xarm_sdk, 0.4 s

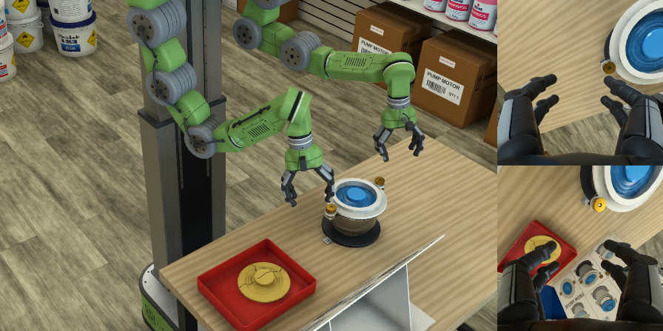R 521 -48 1057, 25 7 -97, 66 72 22, 70, tips 19 -43 147, 18 44 146, -18 43 147, -18 -43 146. L 526 298 1045, 17 6 -98, -52 -85 -14, 70, tips 18 43 146, 18 -43 147, -18 -43 146, -18 43 146. Base. Camera 1319 -942 2049, -60 52 -60, 64 77 2
right.set_servo_cartesian([520.7, -47.7, 1057.3, 166.9, 7.6, 135.5])
right.set_gripper_position(475)
right.move_thumb(18.7, -42.7, 146.8)
right.move_index(18.4, 43.8, 146.2)
right.move_middle(-18.4, 42.7, 146.6)
right.move_ring(-18.4, -43.3, 146.4)
left.set_servo_cartesian([526.3, 298.5, 1044.9, -171.7, -6.6, -32.3])
left.set_gripper_position(474)
left.move_thumb(18.3, 43.1, 146.3)
left.move_index(18.4, -43.2, 146.7)
left.move_middle(-18.4, -43.0, 146.4)
left.move_ring(-18.4, 43.0, 146.3)
base.move(0.0, 0.0, 0.0)

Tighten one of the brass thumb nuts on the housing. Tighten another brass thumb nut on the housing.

right.set_servo_cartesian([518.4, -48.2, 1058.1, 166.9, 7.6, 135.5])
right.set_gripper_position(474)
right.move_thumb(17.9, -43.1, 146.5)
right.move_index(18.4, 43.4, 146.1)
right.move_middle(-18.4, 43.2, 147.3)
right.move_ring(-18.4, -43.4, 146.3)
left.set_servo_cartesian([524.2, 298.1, 1046.2, -171.6, -6.6, -32.3])
left.set_gripper_position(475)
left.move_thumb(18.2, 43.0, 145.9)
left.move_index(18.4, -43.3, 146.7)
left.move_middle(-18.4, -42.9, 146.5)
left.move_ring(-18.4, 42.8, 146.4)
base.move(-0.2, 0.2, 0.0)
